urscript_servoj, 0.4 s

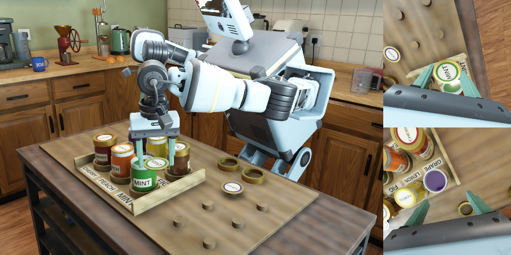R joints 144 18 -98 95 -76 86 82, 508 -40 155, 15 -2 -99, -12 -99 0, 90. L joints 130 27 -86 54 93 -103 91, 654 267 148, -1 0 -100, 90 -44 -1, 63. Torso joints 362. Base. Camera 1000 888 516, -55 -75 -37, -81 58 1
servoj([2.5187, 0.3129, -1.7127, 1.6603, -1.3235, 1.5097, 1.4372]) # right
rq_move(46) # right
servoj([2.2771, 0.4789, -1.5009, 0.9481, 1.6177, -1.7947, 1.5964]) # left
rq_move(110) # left
set_torso([0.362])
set_base([0.000, 0.000, 0.0000])

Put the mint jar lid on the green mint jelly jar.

servoj([2.4372, 0.4990, -1.6807, 2.0318, -1.3229, 1.4545, 0.9517]) # right
servoj([2.3147, 0.3345, -1.5189, 0.8518, 1.6519, -1.8053, 1.6492]) # left
rq_move(129) # left
set_base([0.000, 0.000, 0.0003])
